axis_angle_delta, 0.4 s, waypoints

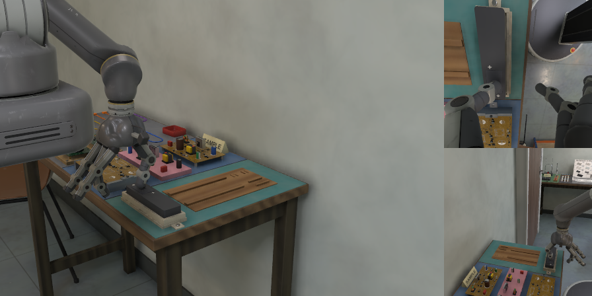R 355 242 66, -3 0 -100, -100 -1 3, 71, tips 0 -48 176, 30 124 157, 0 47 178, -30 122 160. Base. Camera -115 -719 521, 59 74 -33, 78 -62 1

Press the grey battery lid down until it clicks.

position: -0.2 -0.1 -1.5; rotation: -0.08 0.99 0.08 0.2; gripper: 7.2; thumb: 0.0 -0.1 0.0; index: 0.0 0.0 0.0; middle: 0.0 0.0 0.0; ring: 0.0 0.4 -0.4
base: 0.0 0.0 0.0
